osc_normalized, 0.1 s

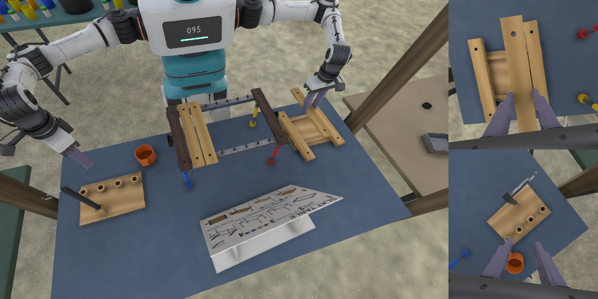R 474 -433 253, -1 0 -100, -74 -68 1, 46. L 373 445 159, 0 1 -100, 9 -100 -1, 40. Base. Camera 880 -90 854, -48 15 -86, 25 97 3

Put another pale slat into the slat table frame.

[0.000, 0.000, 0.000, 0.000, 0.000, 0.000, 0.28, 0.007, -0.126, 0.090, 0.000, 0.000, 0.000, 0.47, 0.000, 0.000, 0.000]
